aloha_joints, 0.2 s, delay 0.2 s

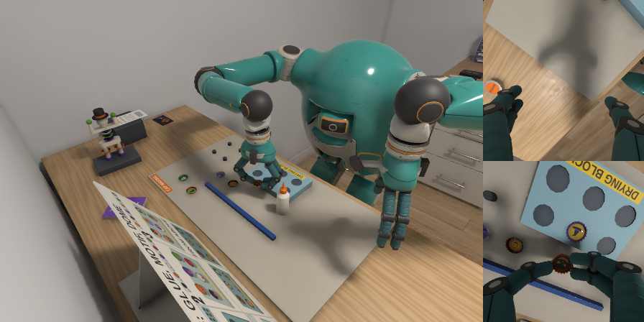R joints 113 37 -67 95 92 -97 -37, 477 12 45, 0 0 -100, -49 87 0, 22, tips 0 -22 129, 12 16 130, -12 16 130. L joints 125 98 -81 117 -69 94 -97, 427 318 131, 0 0 -100, -82 -57 0, 126, tips 0 73 146, 12 -71 147, -12 -71 147. Torso joints 381. Base. Camera 880 442 557, -51 -63 -59, -75 66 -5
[2.182, 1.705, -1.415, 2.046, -1.209, 1.647, -1.699, 1.00, 0.000, 0.073, 0.146, 0.012, -0.071, 0.147, -0.012, -0.071, 0.147, 1.975, 0.652, -1.170, 1.653, 1.606, -1.690, -0.642, 0.17, 0.000, -0.022, 0.129, 0.012, 0.016, 0.130, -0.012, 0.016, 0.130, 0.381, 0.000, 0.000, 0.000]

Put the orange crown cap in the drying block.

[2.178, 1.703, -1.418, 2.046, -1.211, 1.643, -1.698, 1.00, 0.000, 0.073, 0.146, 0.012, -0.071, 0.147, -0.012, -0.071, 0.147, 2.014, 0.530, -1.189, 1.680, 1.615, -1.678, -0.546, 0.05, 0.000, -0.020, 0.128, 0.012, 0.014, 0.129, -0.012, 0.014, 0.129, 0.383, 0.000, 0.000, 0.000]
